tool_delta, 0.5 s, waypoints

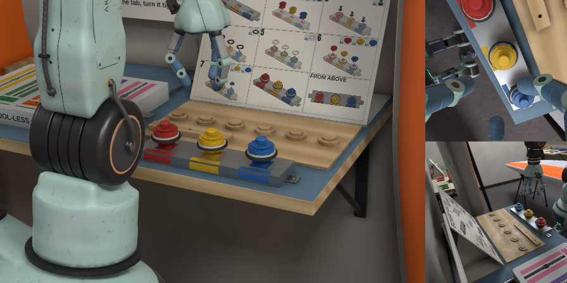R -30 404 1184, 0 100 1, 99 0 11, 49, tips 0 -33 146, 28 16 146, -28 17 146. Camera 1431, -2 41 91, 100 4 0

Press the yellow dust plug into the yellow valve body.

R489493471500499500501t500500500i500500500m500500500
